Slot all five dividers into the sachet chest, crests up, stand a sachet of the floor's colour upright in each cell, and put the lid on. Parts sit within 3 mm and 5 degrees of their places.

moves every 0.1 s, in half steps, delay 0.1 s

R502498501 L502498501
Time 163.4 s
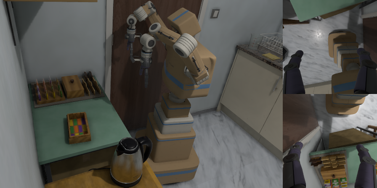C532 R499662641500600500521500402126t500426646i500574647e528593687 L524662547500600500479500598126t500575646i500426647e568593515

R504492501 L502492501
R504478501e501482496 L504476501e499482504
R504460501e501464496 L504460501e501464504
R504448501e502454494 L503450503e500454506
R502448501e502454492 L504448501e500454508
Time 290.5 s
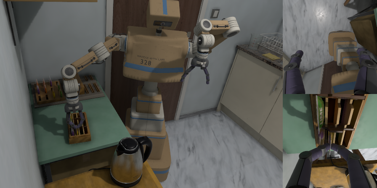C532 R436712486511598481594496533000t500494645i500508646e459623541 L595649530500600500400500501126t500575646i500426647e636579567

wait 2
R502500504t500515492i500475486
Rt500505498i500491496
R502498504t500499500i500501500
R502494502t500497500i500503500
R502484502t500497500i500503500
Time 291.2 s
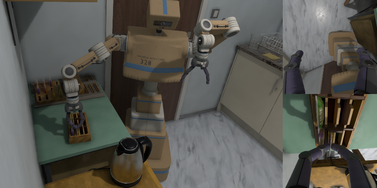C532 R436711486511598481594496533002t500492645i500510646e459623541 L595649530500600500400500501126t500575646i500426647e635579567

R502474504
R502462504t500498500i500501500
R497458508t500497500i500501500
R481472533502500500500
R461486559504498502500t500498501
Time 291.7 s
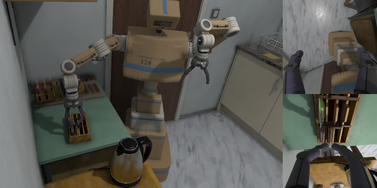C532 R434704489510598482594496533007t500488645i500512646e460617542 L595649530500600500400500501126t500575646i500426647e635579567

R448496576504498502500t500498501i500501501
R439498588504498502500
R435498593506498502500e477488508
R437496593506496502500e469484512
R437496593506498502500e463488513
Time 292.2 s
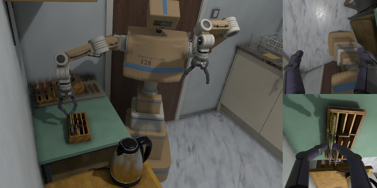C532 R418704511509598485594497535010t500486646i500513647e456613544 L595649530500600500400500501126t500575646i500426647e636579567

R437498591506498502500e457488517
R437498593506496502500e452488520
R437496593504496504500
R435496593504498504500
R435496593506498504500e444494530
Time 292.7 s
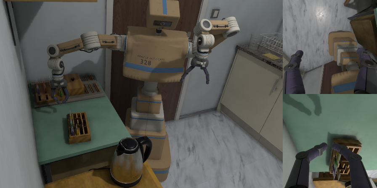C532 R401704535507599488593498537010t500486646i500513647e444611549 L595649530500600500400500501126t500575646i500426647e635579567

R437496591506498502500e443492534
R439496589504498502500
R439496589506498504500
R437496591506498504500
R437496591504498502500
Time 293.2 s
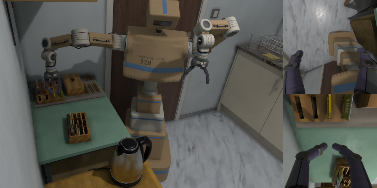C532 R383704560504600493592499539010t500486646i500513647e429611559 L595649530500600500400500501126t500575646i500426647e636579567

R437498589504496502500
R437496589504496504500e445504560
R437496589504498504500e449500566
R439496589504498504500e450506570
R439498591504498504500
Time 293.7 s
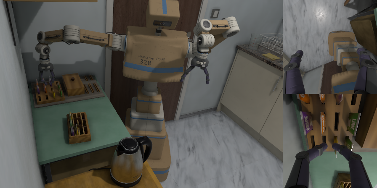C532 R365704584503600497591499542010t500486646i500513647e413613576 L595649530500600500400500501126t500575646i500426647e636579567

R439496589504498504500
R441496586504498504500
R450496572504498504500
R464498553
R482496529
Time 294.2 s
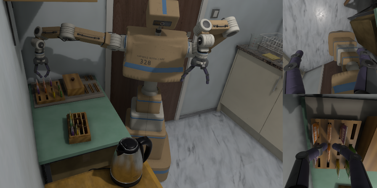C532 R352704603501600500590499543010t500486646i500513647e405618594 L595649530500600500400500501126t500575646i500426647e636579567

R495496510
hold
hold
hold
hold
